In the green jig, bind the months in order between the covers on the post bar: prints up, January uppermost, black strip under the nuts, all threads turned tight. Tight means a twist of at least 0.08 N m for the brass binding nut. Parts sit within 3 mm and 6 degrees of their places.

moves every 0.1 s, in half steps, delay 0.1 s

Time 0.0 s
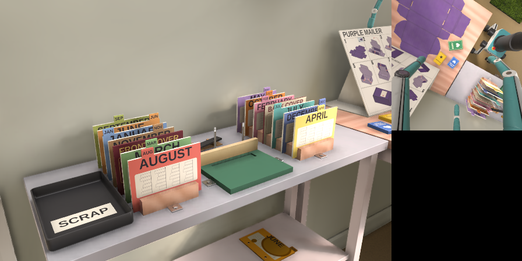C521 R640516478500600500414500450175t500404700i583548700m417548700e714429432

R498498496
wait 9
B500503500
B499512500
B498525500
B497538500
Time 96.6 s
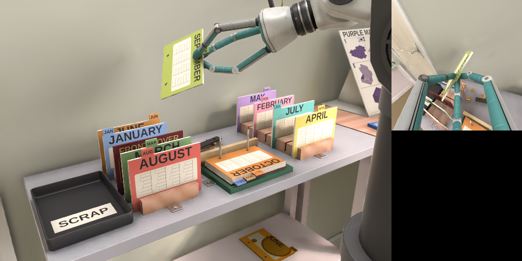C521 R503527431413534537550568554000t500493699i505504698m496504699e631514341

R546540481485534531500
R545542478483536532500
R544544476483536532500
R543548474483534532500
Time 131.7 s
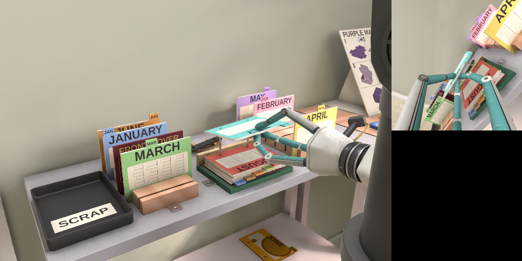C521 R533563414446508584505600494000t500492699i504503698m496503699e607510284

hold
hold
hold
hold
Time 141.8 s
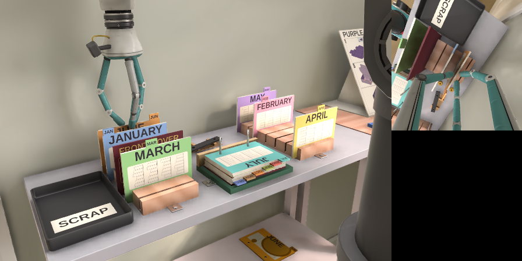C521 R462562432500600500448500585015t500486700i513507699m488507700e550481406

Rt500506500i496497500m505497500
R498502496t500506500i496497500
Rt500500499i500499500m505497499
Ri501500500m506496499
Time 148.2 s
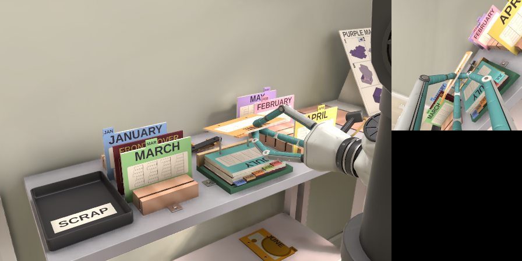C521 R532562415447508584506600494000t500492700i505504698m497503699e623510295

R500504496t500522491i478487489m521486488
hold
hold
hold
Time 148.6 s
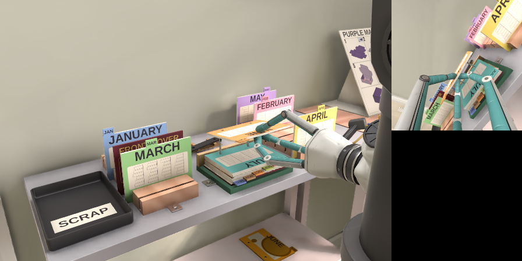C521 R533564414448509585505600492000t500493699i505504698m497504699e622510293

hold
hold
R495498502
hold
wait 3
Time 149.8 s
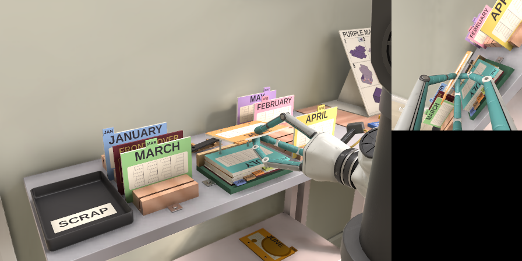C521 R532565415448506585502600495000t500493699i505504698m497504699e623511297

R498522501t500520492i479486489m520484488
R497524499497500497500
R498528501490500493500
R498530501482500488500
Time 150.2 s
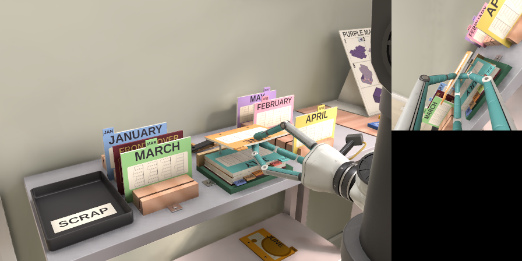C521 R532569415447503585500600497000t500493699i505504698m497504699e625513303

R498528501479500487500
R497520499484500489500
hold
R498504501497500497500
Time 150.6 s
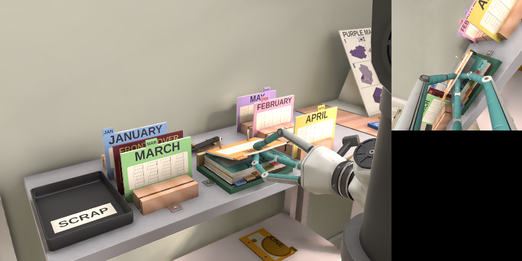C521 R532574415448514584506599487000t500493699i505504698m497504699e620513297

hold
hold
R499498498
hold
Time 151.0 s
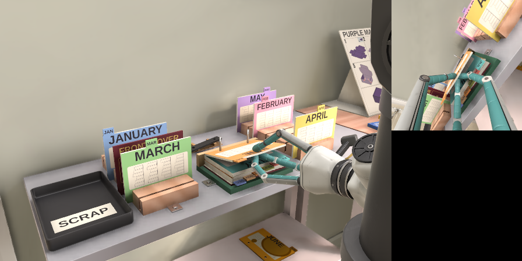C521 R532575415448516584507599486000t500493699i505504698m497504699e619513296

hold
R501498497m520483488
hold
hold
hold
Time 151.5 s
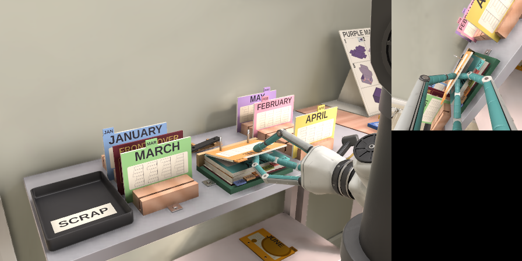C521 R532575415448516584507599486000t500493699i505504698m497504699e619513295

Rt500516494i484489492m515487491
Rt500505499i494496498m505495498
Rt500499500i501500500m499500500
Rt500499500i501501500m499501500
Rt500499499i501501499m499501499
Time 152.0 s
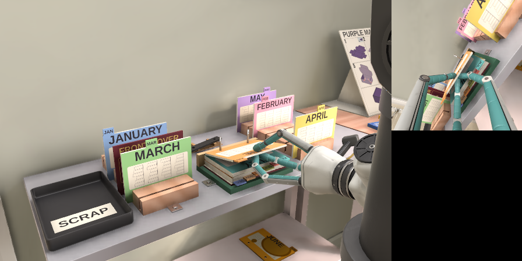C521 R532575415448516584507599486002t500491700i506505699m496505700e619513295

Rt500499500i502501500m498501500
Rt500495500i505502500m494503500
Rt500495500m493502500
Ri504501501
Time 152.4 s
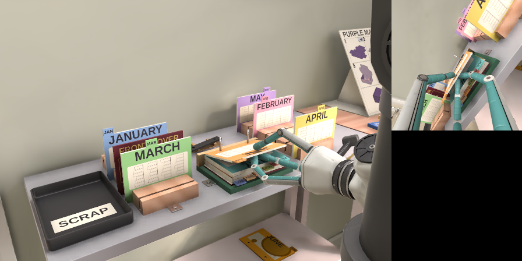C521 R532575415448516584507599486012t500487700i510507699m491508699e619512295

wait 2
Rm500499500
R499498498
R502498495m500499500
R507498486
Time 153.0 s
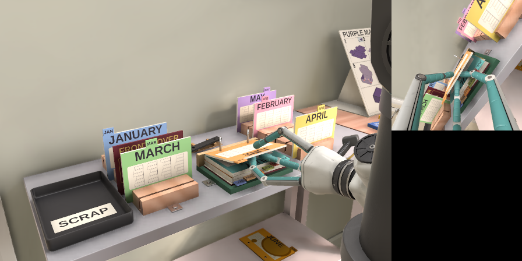C521 R532575415448516584507599486017t500485700i512508700m488508699e619512295

R516498471
R522498462
R525488458502498499500
R522478466503496497500
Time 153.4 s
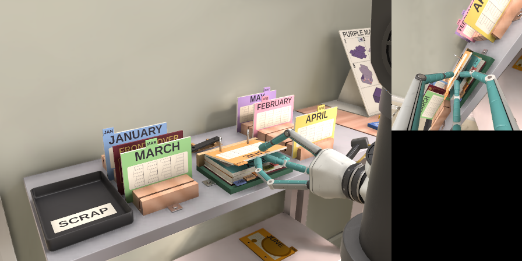C521 R535575410448516584507599486017t500485700i512508700m487507699e622510294

R514464487506490489500
R503456512509482481500
R494452536513474475500
R488454551515468469500
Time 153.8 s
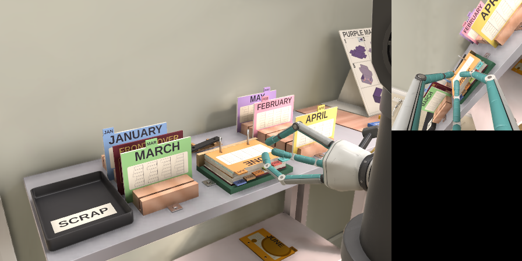C521 R537570408443517581515598490017t500485700i512508700m487507699e627506291

R487456559517466468500
R486458561516466467500t500498500i502501500m498501500
R487460559516466467500
R487460559516466467500
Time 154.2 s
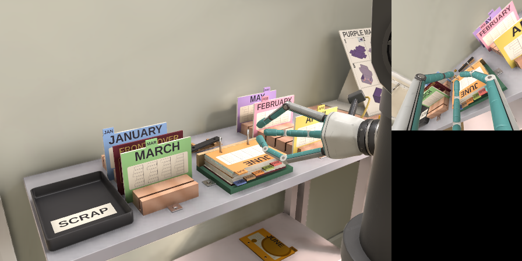C521 R535563417432522570534594503019t500484700i513508700m487508699e631507297

R489464558516464467500i501500500
R489464560517464468500
R489466560516464467500e563484625
R491466559516464467500e564476633
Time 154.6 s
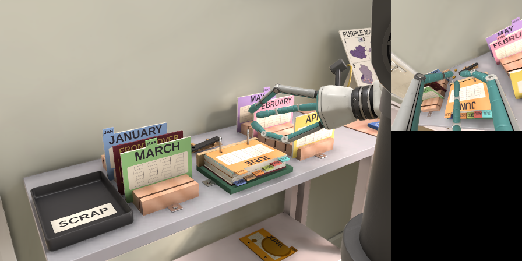C521 R533557426424530558549585520021t500483700i515509700m486508699e637508310

R490468557516464467500e563466641
R492470556515464469500e559454647
R491472554515464469500e555442653
R492474556515464469500e550430655
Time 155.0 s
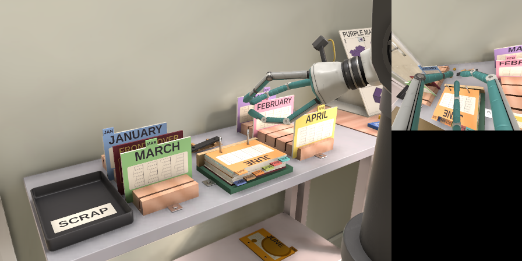C521 R531553435420540545558572538021t500483700i515509700m486508699e646504332

R493476553516464467500e542420657
R496476554516464467500e532410654
R498480554516464467500e520408647
R500480553514464467500e508410635
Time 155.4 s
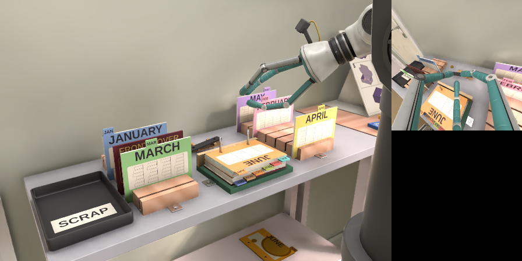C521 R530550444421552532560557556021t500483700i515509700m486508699e653493357

R501482550514464467500e494422619
R502484549514462467500e485434603
R502486548515462469500
R502486549515462469500
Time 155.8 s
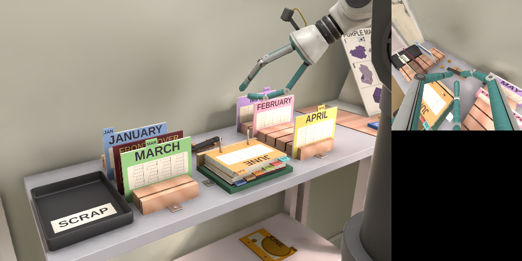C521 R531549452426564520555541573021t500483700i515509700m486508699e653481377

R502488548512462468500
R502490548512462468500
R503494547512462468500
R503496547513462470500
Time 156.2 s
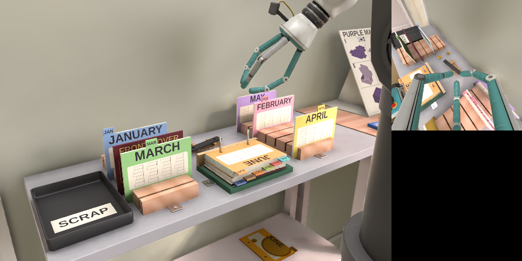C521 R533549460435576510544526586021t500483700i515509700m486508699e646477389

R505496546513462470500
R505496546513462470500
R507500545512460468500
R506500543512460468500
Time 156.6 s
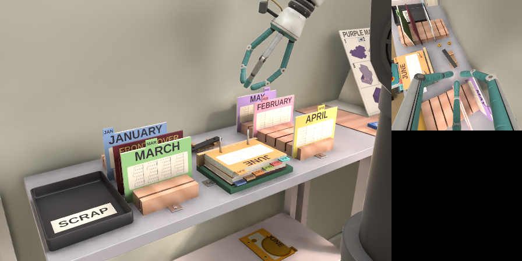C521 R535549468448585503526513596021t500483700i515509700m486508699e636478398

R509502544513460470500
R508502542513460470500
R509504544511460471500
R509504544511460471500
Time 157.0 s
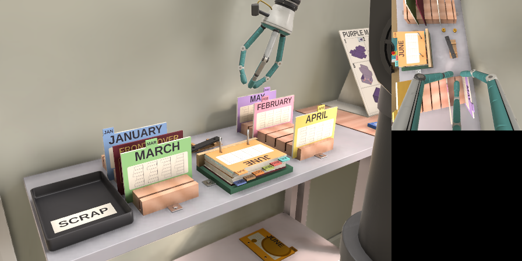C521 R537551477465594498501503600021t500483700i515509700m486508699e622477408

R511506543511460471500
R510508542512458473500
R512508541510458474500
R512508541510458474500
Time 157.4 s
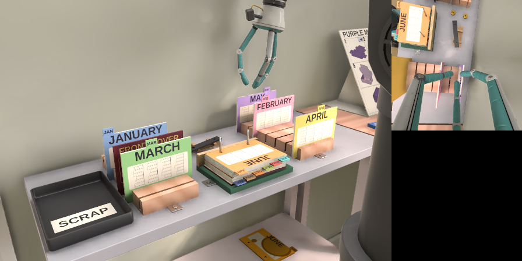C521 R540553483479598497481499598021t500483700i515509700m486508699e613475412

R512508541510458474500
R511508539509458476500
R509506531508464479500
R509504525506472484500
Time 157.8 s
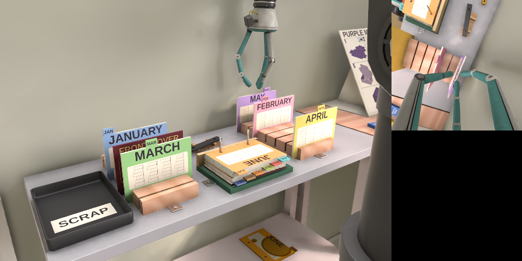C521 R544555491495600498455500589021t500483700i515509700m486508699e600473417

R506500513504482489500
R502498505
hold
hold
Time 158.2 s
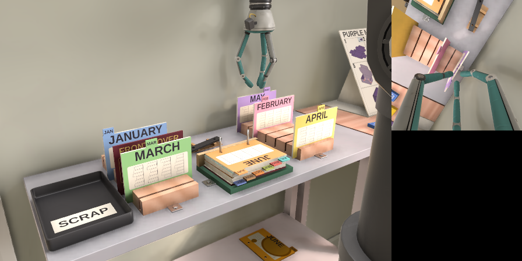C521 R545556494500600499448501585021t500483700i515509700m486508699e597472418

hold
hold
hold
R499496494
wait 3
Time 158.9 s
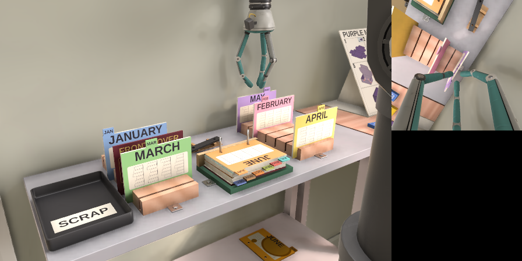C521 R544556493500600500448500585021t500483700i515509700m486508699e597472418

hold
R499508498
R499520498
R499534498
R499538498t500503500i497498500m502499500
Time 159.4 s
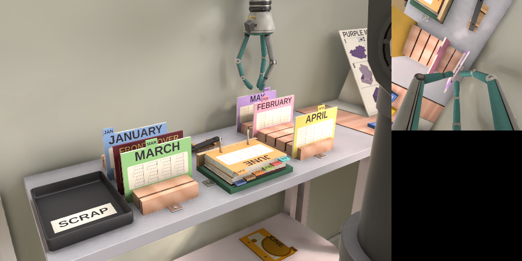C521 R544558494500600499448501585021t500483700i515509700m486508699e597472418

R498538496t500505500i495497500m504498500
R500532496t500505500
R500520496t500505500i495497500m504498500
Rt500505500i495497500m504498500
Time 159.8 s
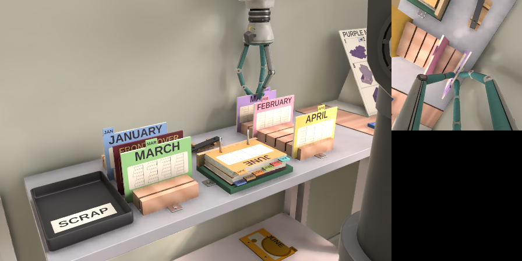C521 R544564494500600499448501585011t500488700i510506700m489506699e594475417

Rt500505500i495497500m504498500
Rt500500499i500499499m504498500
Rt500499499m504497500
Rm504497500
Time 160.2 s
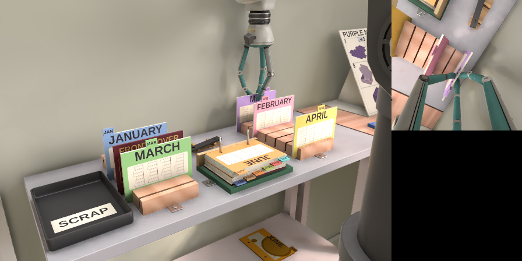C521 R544565494500600500448500585005t500490700i507505700m493505700e594475417

R500484496m504497500
R500462496t500507498i491495497m508495496
R501428497t500514494i483490492m516490491e520472511
R499398498t500520492i477487489m522486488e527458516
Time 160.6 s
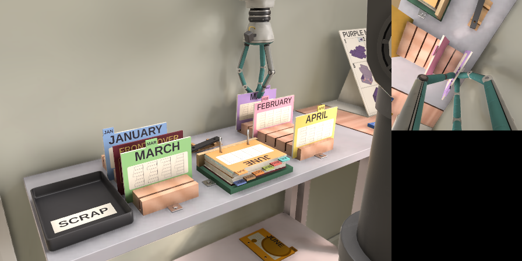C521 R544562493500600500448500585002t500490699i506503699m496503699e595475417

R498376496t500518493m521487488e528452518
R498366495
R499372492497504503500
R501386487494510511500
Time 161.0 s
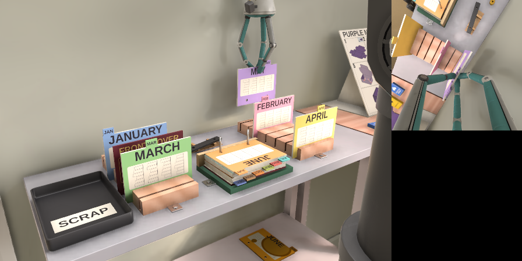C521 R544542494500600500448500585000t500492698i505503698m497503699e600468419

R499408478488516518500
R500430471484520527500
R498448466481524531500
R499460463480528533500
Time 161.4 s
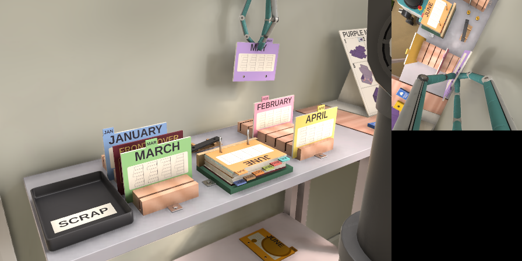C521 R543527489486599493458500591000t500492698i505503698m497503699e608463420

R496466462479528536500
R495472460479528536500
R495478459478528534500
R495484459478530534500
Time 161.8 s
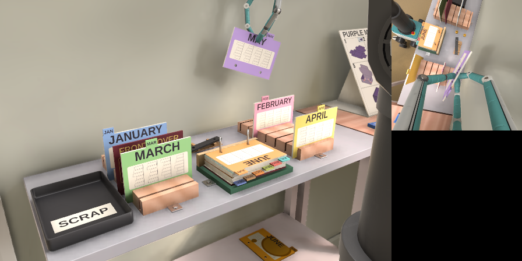C521 R541522484467594487471503596000t500492698i505503698m497503699e615464417

R494490457478530534500
R494494457478530534500
R496498456477530532500
R494502457477530532500e559512460
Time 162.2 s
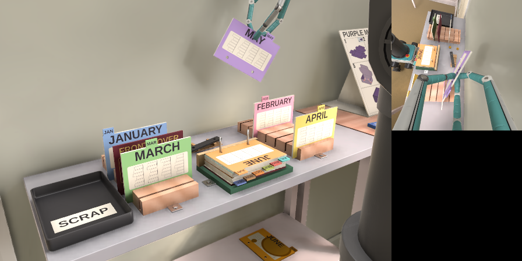C521 R539521477447583483487511598000t500492698i505503698m497503699e625467411

R493508455477530532500e560510458
R493512455477530532500
R492518453477530532500
R492520453477530532500
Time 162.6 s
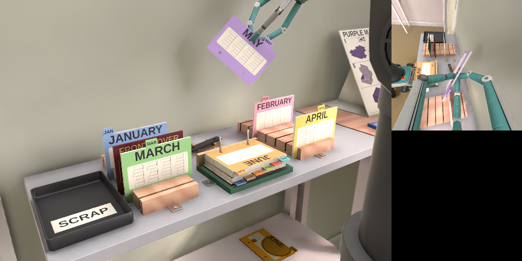C521 R537522470430570484501523597000t500492698i505503698m497503699e636469404

R493524450476530530500
R493528450476530530500
R493530450476530530500
R491534449476530530500
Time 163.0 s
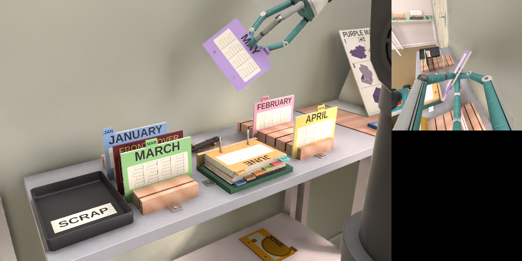C521 R535525463417554489512537592000t500492698i505503698m497503699e645471395

R491534449476532528500
R492536449476532528500
R492538447476532528500
R492542447476532528500
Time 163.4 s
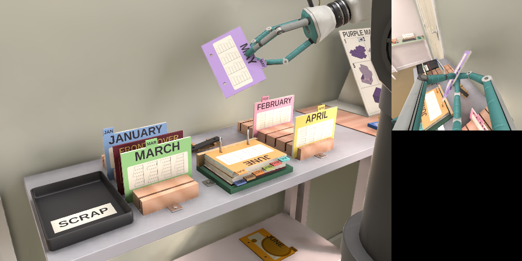C521 R532530455408538499521552583000t500492698i505503698m497503699e651474386

R492542447475532527500
R492544447475532527500
R493544446475532527500
R495544445475532527500e498564411
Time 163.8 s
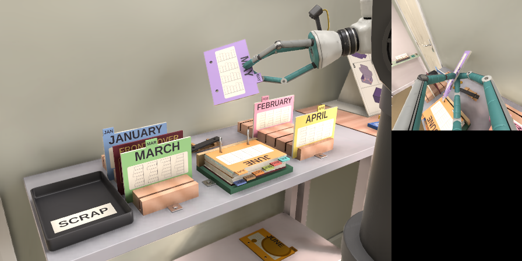C521 R531537448404524512525567569000t500492698i505503698m497503699e654481375

R495542445475534527500e490570399
R495542445474534525500e479578385
R495544445474534525500
R495542445476534524500
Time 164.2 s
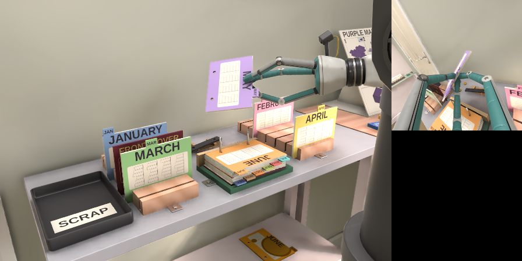C521 R530544440405512528526581553000t500492698i505503698m497503699e653493359

R495542445475536522500e455570365
R495540445475536522500e448562363
R497538444475536522500e441552364
R498536446475536522500e439542369
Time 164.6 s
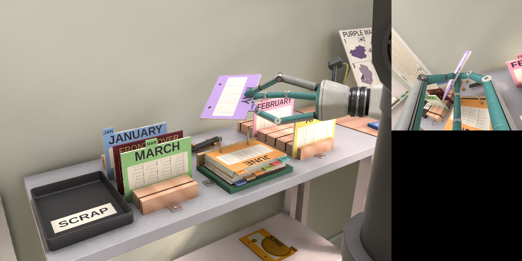C521 R530551432411505546524591535000t500492698i505503698m497503699e646504337

R498536446476538520500e430536367
R499534448476538520500e417530364
R499532448476538520500e411520365
R499530450476538520500e408510373
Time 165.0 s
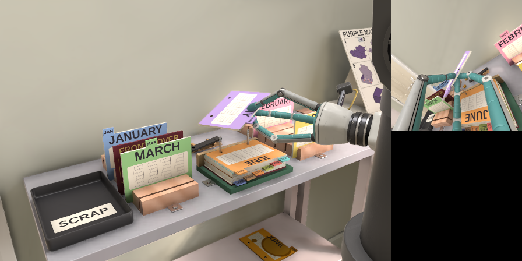C521 R531557425423503564518597517000t500492698i505503698m497503699e634511315

R501528449475540518500e409502379
R502524451476540515500e407494386
R502520455478536514500e406490397
R502516464483530512500e411486413
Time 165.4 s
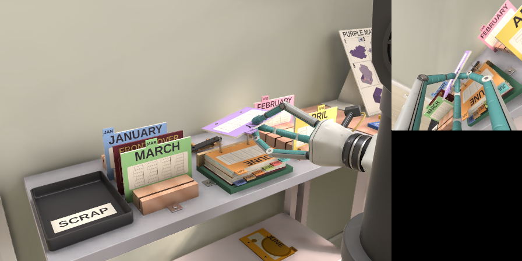C521 R532562418439506579510600500000t500492698i505503698m497503699e618512294

R499510474489520509500e429488440
R501506487494512505500e457492467
Re484496488
hold
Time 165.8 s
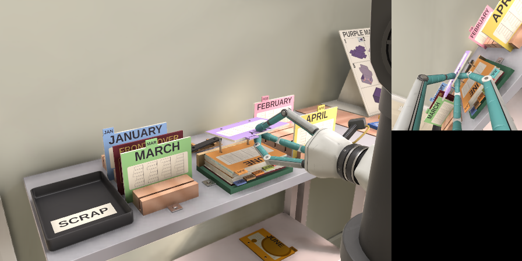C521 R533564414448508585504600493000t500492698i505503698m497503699e606510282

hold
R497498499
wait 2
R496498500
R495500502
hold
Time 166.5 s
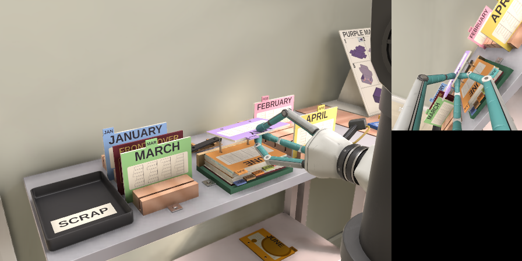C521 R533564414448508585504600493000t500492698i505503698m497503699e605510282

hold
hold
hold
R497504499501500502500
R497510499502500504500
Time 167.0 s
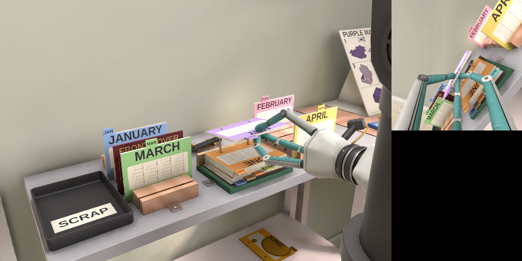C521 R533564414448508585504600493000t500492698i505503698m497503699e605510282

R497516499504500505500
R498520501505500506500
R498522501
R497522499500500504500
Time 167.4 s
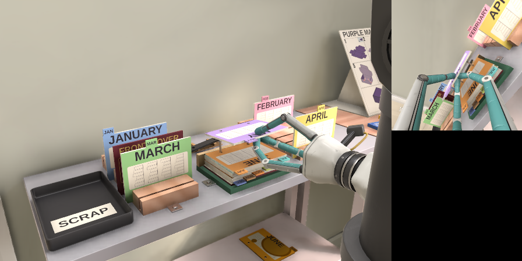C521 R532566414448506585502600494000t500492698i505503698m497503699e601511282

R497522499495500498500
R497524499488500492500
R498524501482500488500
R498522501478500486500
